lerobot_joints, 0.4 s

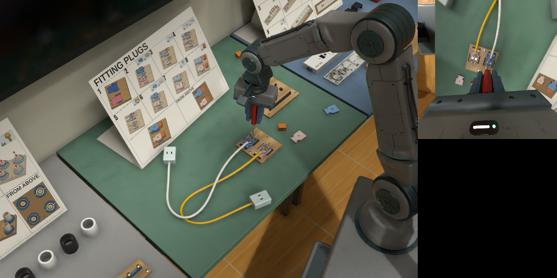R joints 28 20 13 112 -6 48 -106, 489 -136 878, 0 0 -100, 100 7 0, 20. Torso joints 412. Base. Camera 147 788 1932, 30 -57 -76, -90 -44 -2
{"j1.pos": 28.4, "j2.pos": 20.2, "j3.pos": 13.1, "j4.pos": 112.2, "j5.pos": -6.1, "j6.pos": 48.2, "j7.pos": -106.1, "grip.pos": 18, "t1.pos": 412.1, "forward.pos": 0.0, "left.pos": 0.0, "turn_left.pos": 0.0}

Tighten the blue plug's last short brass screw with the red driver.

{"j1.pos": 26.6, "j2.pos": 20.3, "j3.pos": 10.8, "j4.pos": 112.2, "j5.pos": -5.1, "j6.pos": 48.0, "j7.pos": -96.5, "grip.pos": 13, "t1.pos": 412.1, "forward.pos": 0.0, "left.pos": 0.0, "turn_left.pos": 0.0}
